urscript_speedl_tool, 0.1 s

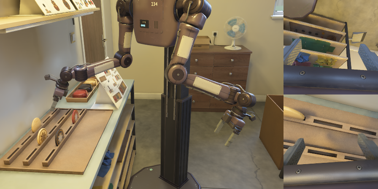R -521 563 1297, -50 87 5, -16 -15 98, 102. L 370 626 1008, -45 89 -5, 12 0 -99, 110. Base. Camera 696, -1 37 93, 100 2 0

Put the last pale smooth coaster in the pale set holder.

speedl(in_tool([0.053, -0.232, 0.021, -0.08, 0.34, 0.61]), a=5) # right
rq_move(19) # right
speedl(in_tool([0.000, 0.000, 0.000, 0.00, 0.00, 0.00]), a=5) # left
rq_move(0) # left
set_base([0.000, 0.000, 0.00])
